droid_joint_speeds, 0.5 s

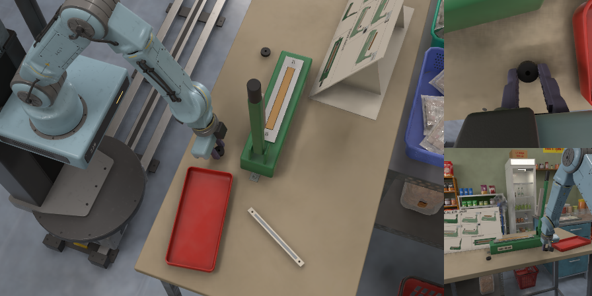R joints -4 29 -1 122 -5 10 4, 546 29 19, 35 1 -94, 1 -100 0, 26. Torso joints 458. Base. Camera 823 -599 1329, -18 42 -89, 94 34 -3

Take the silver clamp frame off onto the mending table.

[-0.01, 0.00, -0.01, 0.00, 0.00, 0.00, 0.00, 0.48, 0.000, 0.000, 0.000, 0.000]
